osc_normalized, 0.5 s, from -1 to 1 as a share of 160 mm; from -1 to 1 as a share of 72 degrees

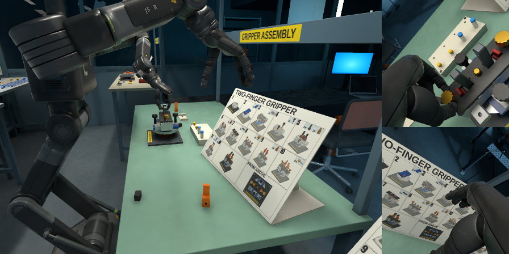R 510 -419 330, 0 0 -100, 100 0 0, 96, tips 15 -12 123, 21 106 124, 4 106 125, -13 107 122, -28 104 102. L 380 65 135, -2 0 -100, -95 30 2, 9, tips 17 -30 124, 15 -64 126, 7 -44 65, -10 -42 58, -21 -41 53. Base. Camera 297 -995 429, 19 92 -35, 98 -20 0

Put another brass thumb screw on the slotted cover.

[0.000, 0.000, 0.000, 0.000, 0.000, 0.000, -1.00, 0.000, 0.000, 0.000, 0.000, 0.000, 0.000, 0.000, 0.000, 0.000, 0.000, 0.000, 0.000, 0.000, 0.000, 0.000, -0.001, 0.002, -0.002, -0.003, -0.003, -0.250, 1.00, 0.003, -0.027, -0.009, 0.008, 0.027, -0.009, 0.001, -0.005, -0.013, 0.001, -0.007, -0.012, -0.003, -0.007, -0.008, 0.000, 0.000, 0.000]
